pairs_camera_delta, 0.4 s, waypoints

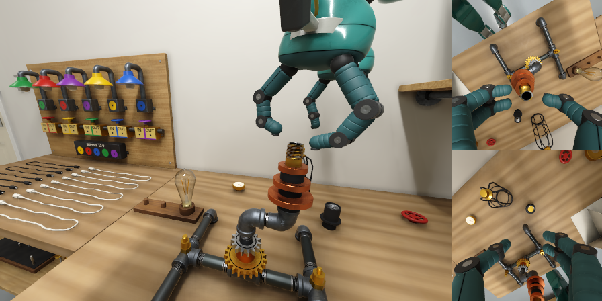R 226 -57 358, 0 96 27, 66 21 -72, 51, tips 0 -35 146, 12 34 147, -12 34 147. L 89 -12 219, -12 94 32, -68 -31 67, 43, tips 0 31 129, 12 -29 131, -12 -29 131. Base. Head -4 16. Camera 312, 0 -96 -28

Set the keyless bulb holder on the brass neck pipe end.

R: position x=+31 y=+88 z=+33 rotation rx=-0.2 ry=-19.3 rz=-5.6 grip=+1 thumb thumb_x=+0 thumb_y=+0 thumb_z=+0 index index_x=+0 index_y=+0 index_z=+0 middle middle_x=+0 middle_y=+0 middle_z=+0 | L: position x=-32 y=-53 z=-25 rotation rx=+0.8 ry=+0.0 rz=+0.0 grip=+25 thumb thumb_x=+0 thumb_y=+14 thumb_z=+16 index index_x=+0 index_y=-12 index_z=+14 middle middle_x=+0 middle_y=-12 middle_z=+15 | base forward=+0 left=+0 turn_left=+0.0
